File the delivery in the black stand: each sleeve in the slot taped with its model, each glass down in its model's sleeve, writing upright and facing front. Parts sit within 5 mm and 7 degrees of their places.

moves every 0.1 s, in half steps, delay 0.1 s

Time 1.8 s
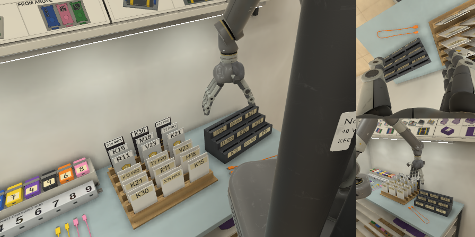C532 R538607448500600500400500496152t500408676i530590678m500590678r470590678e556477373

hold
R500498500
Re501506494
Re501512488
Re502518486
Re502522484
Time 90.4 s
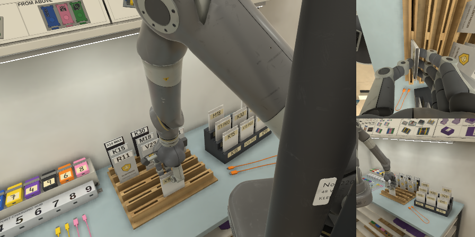C532 R477647399492599514449483585002t500485675i530511677m500511678r470510678e500499333

R500484502i500489496
R500466500
R500450500t500520490
R504440502r500489495
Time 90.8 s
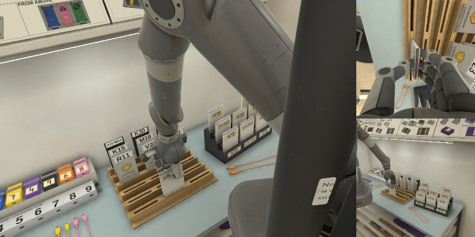C532 R477640399491599514449483584001t500486675i530511677m500511678r470510678e504496329

R518436514
R537436531e541472493
R553436545e544474505
R564438554e547474514
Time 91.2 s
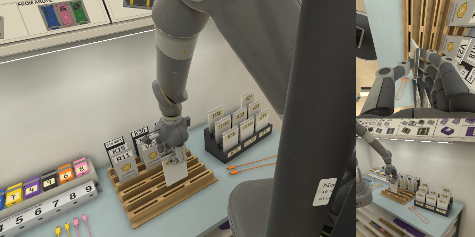C532 R486624407491599514449483584001t500486675i530511677m500510678r470510677e514489327

R569442559500498500500e546478520
R573448561
R575452562
R575456562500498498500
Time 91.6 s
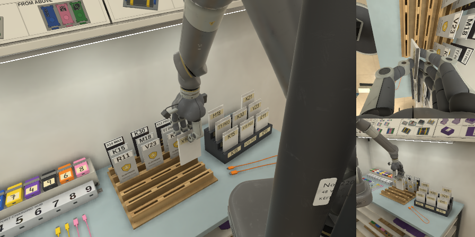C532 R500613418490598514448483584001t500486675i530511677m500510678r470510677e524485332

R575458564
R575460566502498500500
R574460568e514500530
R577462566502500500500e508504533
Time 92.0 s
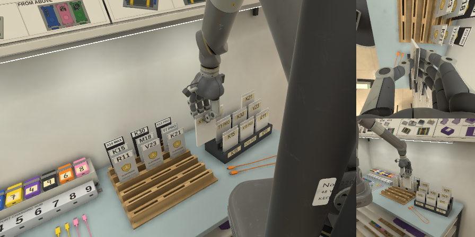C532 R517604433490598515447482583001t500486675i530511677m500510678r470510677e530484339

R576466568502498500500e508506537
R576468570504498500500e507508543
R576470572504500502500e506512547
R574472573504500502500e505516555
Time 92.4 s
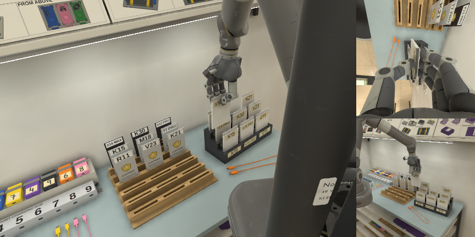C532 R534597448488598517446480582001t500486675i530511677m500510678r470510677e531486349

R571478577504498502500e505520561
R569484579506498503500e506524565
R565492580
R557500579506500503500
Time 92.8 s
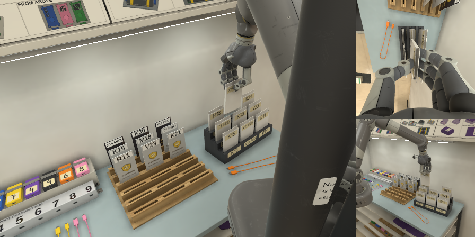C532 R550593466487597519446477581001t500486675i530511677m500510678r470510677e533492364

R539514575506498503500
R522528565
R502544549
R488556535502498498500
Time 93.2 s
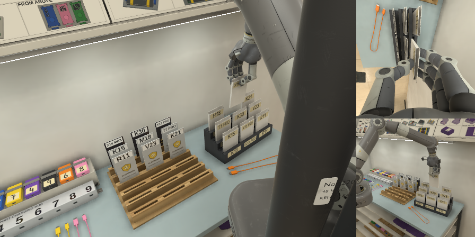C532 R555601482485597520445475580001t500486675i530511677m500510678r470510677e534500378

R485564524498498496500e479540538
R484564518495500495500e476544535
R484548518493500493500
R484528516493498493500
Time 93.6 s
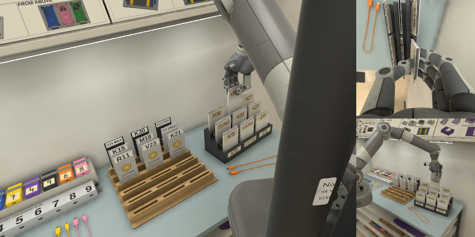C532 R552613486489598515443482580001t500486675i530511677m500510678r470510677e530510387

R491512509495500495500
R498504504
hold
hold
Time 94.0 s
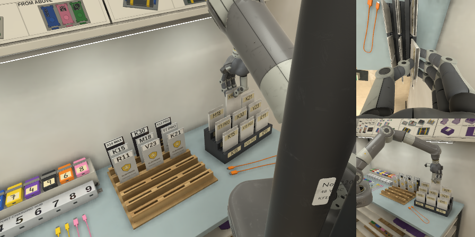C532 R551614487491599513443484581001t500486675i530511677m500510678r470510677e529513389

hold
R498510502498498500500
R498520502496496500500
R500530502
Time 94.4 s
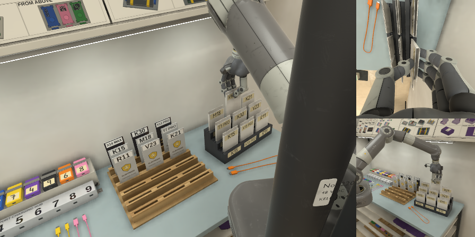C532 R551616487491599511442485580001t500486675i530511677m500510678r470510677e529514390

R500536500
R502542498
R502546500
R500538500
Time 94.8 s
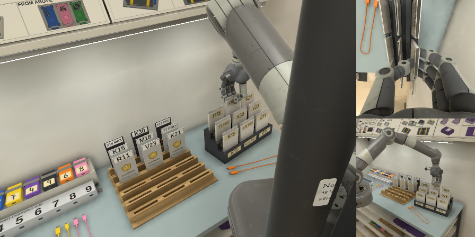C532 R551625487491599511442486580001t500486675i530511677m500510678r470510677e529518393

R498524500e493512505
Re494506503
R500502500
hold
